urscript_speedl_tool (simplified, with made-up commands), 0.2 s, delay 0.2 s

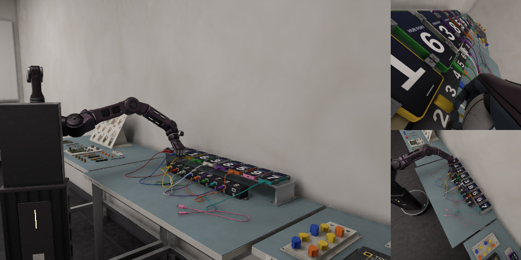R -82 477 1803, -2 100 -2, 56 -1 -83, 0, tips 13 30 90, 16 42 92, 5 38 53, -8 36 47, -19 35 43. Base. Camera 569, 0 17 99, 100 -1 0

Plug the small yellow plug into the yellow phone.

speedl(in_tool([0.017, -0.006, -0.001, 0.00, 0.00, 0.00]), a=5)
rq_move(255)
set_thumb([0.000, 0.000, 0.000])
set_index([0.000, 0.000, 0.000])
set_middle([0.000, 0.000, 0.000])
set_ring([0.000, 0.000, 0.000])
set_little([0.000, 0.000, 0.000])
set_base([0.000, 0.000, 0.00])
